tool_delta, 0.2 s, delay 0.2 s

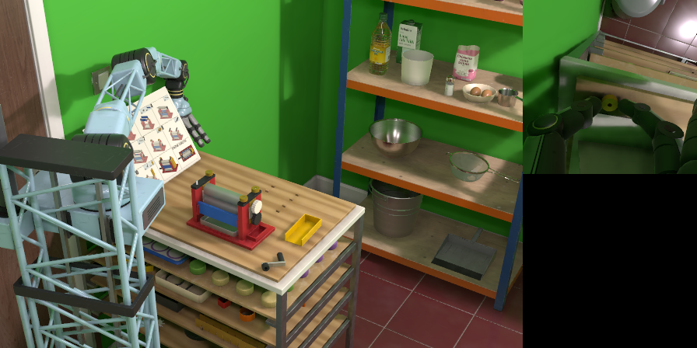R -335 1309 2466, -3 98 -17, 93 -3 -37, 22, tips 0 -24 176, 30 121 160, 0 22 178, -30 124 157. Base. Camera 1347, 0 51 86, 100 0 0

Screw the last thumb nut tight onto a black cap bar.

R500500501500500500480t500514495i500490508m500479492r500488510 B500500500
